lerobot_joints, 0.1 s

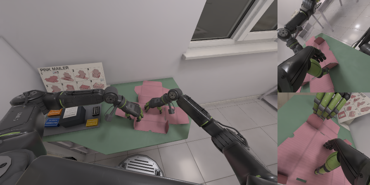R joints 42 25 -53 86 71 -71 -46, 454 -44 802, -1 -4 -100, 3 100 -4, 89, tips 15 -5 125, 21 99 125, 4 99 125, -12 100 122, -28 100 105. L joints 64 50 -85 120 82 -51 -25, 343 78 875, 1 0 -100, 0 100 0, 29, tips 15 -25 124, 21 -69 125, 4 -69 125, -12 -70 122, -28 -72 109. Torso joints 437. Base. Head 9 49. Camera 100 12 1404, 65 10 -75, 15 -99 0
{"right_j1.pos": 42.2, "right_j2.pos": 24.7, "right_j3.pos": -53.4, "right_j4.pos": 86.0, "right_j5.pos": 71.4, "right_j6.pos": -71.2, "right_j7.pos": -46.3, "right_grip.pos": 93, "right_thumb_x.pos": 15.1, "right_thumb_y.pos": -5.3, "right_thumb_z.pos": 124.6, "right_index_x.pos": 20.8, "right_index_y.pos": 99.3, "right_index_z.pos": 125.3, "right_middle_x.pos": 4.1, "right_middle_y.pos": 98.8, "right_middle_z.pos": 125.5, "right_ring_x.pos": -12.3, "right_ring_y.pos": 100.0, "right_ring_z.pos": 121.8, "right_little_x.pos": -27.8, "right_little_y.pos": 99.6, "right_little_z.pos": 104.8, "left_j1.pos": 63.7, "left_j2.pos": 50.1, "left_j3.pos": -84.6, "left_j4.pos": 120.3, "left_j5.pos": 82.4, "left_j6.pos": -51.0, "left_j7.pos": -25.3, "left_grip.pos": 31, "left_thumb_x.pos": 14.7, "left_thumb_y.pos": -24.7, "left_thumb_z.pos": 124.1, "left_index_x.pos": 20.9, "left_index_y.pos": -69.2, "left_index_z.pos": 125.2, "left_middle_x.pos": 4.2, "left_middle_y.pos": -69.2, "left_middle_z.pos": 125.1, "left_ring_x.pos": -12.0, "left_ring_y.pos": -69.8, "left_ring_z.pos": 121.8, "left_little_x.pos": -27.7, "left_little_y.pos": -71.9, "left_little_z.pos": 109.1, "t1.pos": 437.3, "forward.pos": 0.0, "left.pos": 0.0, "turn_left.pos": 0.0, "pan.pos": 8.5, "tilt.pos": 48.6}

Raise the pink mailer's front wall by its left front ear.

{"right_j1.pos": 41.2, "right_j2.pos": 24.1, "right_j3.pos": -53.7, "right_j4.pos": 84.1, "right_j5.pos": 70.9, "right_j6.pos": -69.7, "right_j7.pos": -48.0, "right_grip.pos": 93, "right_thumb_x.pos": 15.3, "right_thumb_y.pos": -5.6, "right_thumb_z.pos": 124.5, "right_index_x.pos": 20.7, "right_index_y.pos": 98.8, "right_index_z.pos": 125.2, "right_middle_x.pos": 4.0, "right_middle_y.pos": 98.6, "right_middle_z.pos": 125.5, "right_ring_x.pos": -12.4, "right_ring_y.pos": 100.4, "right_ring_z.pos": 121.8, "right_little_x.pos": -27.8, "right_little_y.pos": 100.3, "right_little_z.pos": 104.3, "left_j1.pos": 61.9, "left_j2.pos": 49.4, "left_j3.pos": -86.9, "left_j4.pos": 117.9, "left_j5.pos": 80.6, "left_j6.pos": -48.1, "left_j7.pos": -27.1, "left_grip.pos": 31, "left_thumb_x.pos": 14.8, "left_thumb_y.pos": -24.4, "left_thumb_z.pos": 124.2, "left_index_x.pos": 20.9, "left_index_y.pos": -69.6, "left_index_z.pos": 125.2, "left_middle_x.pos": 4.2, "left_middle_y.pos": -68.8, "left_middle_z.pos": 124.9, "left_ring_x.pos": -12.1, "left_ring_y.pos": -69.7, "left_ring_z.pos": 121.8, "left_little_x.pos": -27.6, "left_little_y.pos": -72.2, "left_little_z.pos": 109.0, "t1.pos": 438.5, "forward.pos": 0.1, "left.pos": 0.0, "turn_left.pos": 0.0, "pan.pos": 8.4, "tilt.pos": 48.7}
